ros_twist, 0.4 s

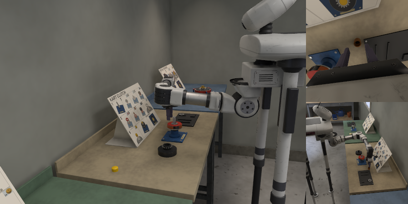R 611 -371 66, 0 -1 -100, -18 -98 1, 46. Base. Camera 468 1145 584, 15 -95 -26, -99 -15 -4

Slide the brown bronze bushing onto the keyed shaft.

twist: {linear: {x: 0.001, y: -0.006, z: -0.048}, angular: {x: 0.00, y: 0.00, z: 0.00}}
gripper: {position: 0.046}
cmd_vel: {linear: {x: 0.000, y: 0.000}, angular: {z: 0.000}}
